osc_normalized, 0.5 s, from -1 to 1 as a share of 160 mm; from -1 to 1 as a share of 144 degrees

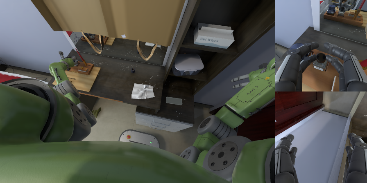R 512 -503 295, 39 -39 -84, -11 88 -46, 126, tips 18 -74 147, 18 74 147, -18 74 147, -18 -74 147. L 599 691 92, 80 32 -51, 37 -93 0, 10, tips 18 13 147, 18 -13 147, -18 -17 147, -18 19 148. Base. Camera 95 15 762, 44 10 -89, 22 -98 0

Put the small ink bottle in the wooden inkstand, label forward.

[0.000, 0.000, 0.000, 0.000, 0.000, 0.000, -1.00, 0.000, 0.000, 0.000, 0.000, 0.000, 0.000, 0.000, 0.000, 0.000, 0.000, 0.000, 0.000, 0.004, -0.015, 0.005, 0.000, 0.000, 0.000, 0.84, 0.000, 0.000, 0.000, 0.000, 0.000, 0.000, 0.000, 0.000, 0.000, 0.000, 0.000, 0.000, 0.000, 0.000, 0.000]
